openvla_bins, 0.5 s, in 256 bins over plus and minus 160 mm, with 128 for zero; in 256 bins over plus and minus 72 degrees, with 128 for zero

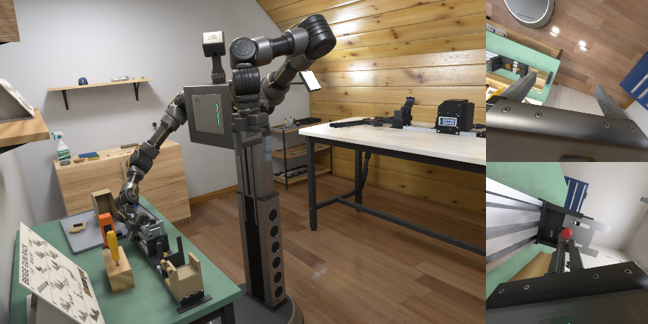R -361 289 1287, 64 30 -71, 38 -92 -5, 10. L 28 -22 982, 9 96 27, 66 14 -74, 110. Base. Camera 1527, -9 -96 -27

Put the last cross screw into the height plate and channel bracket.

131 129 124 128 128 128 0 128 128 128 128 128 128 255 128 128 128
